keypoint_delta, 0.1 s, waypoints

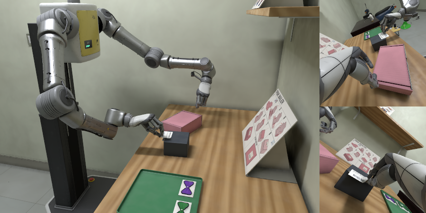R -2 530 1072, 69 71 -15, 70 -70 -15, 0, tips 17 39 135, 25 53 134, 7 56 134, -11 43 70. L 209 510 1361, -25 97 -3, 10 5 99, 10, tips 17 -32 122, 18 -69 123, 7 -47 80, -11 -44 71. Base. Camera 1430, 0 35 94, 100 1 0

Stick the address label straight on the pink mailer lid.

R499485500499502499499502499t505536483i496489495m499487493r500500499 L499499499499500496500500505t500500500i500500500m500499500r500500500 B501500500
